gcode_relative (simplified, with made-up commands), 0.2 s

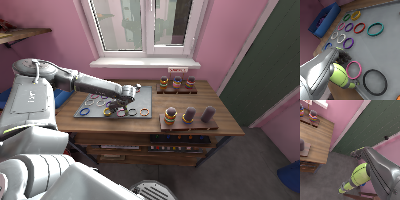R 450 -384 355, 0 0 -100, 100 0 0, 96, tips 15 -12 123, 21 106 124, 4 106 125, -13 107 122, -28 104 102. L 407 361 26, -1 0 -100, -13 -99 0, 66, tips 15 -5 125, 21 -86 125, 4 -87 125, -13 -87 122, -26 -83 111. Base. Head 23 43. Camera 98 32 510, 67 28 -68, 39 -92 0

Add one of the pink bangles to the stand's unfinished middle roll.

T2 G91 G1 X-0.2 Y0.0 Z-6.9 A0.0 B0.0 C0.0 S58.4
T2 M100 (thumb) 0.1 -3.0 0.0
T2 M100 (index) 0.0 4.1 0.0
T2 M100 (middle) 0.0 4.1 0.0
T2 M100 (ring) 0.0 4.0 0.0
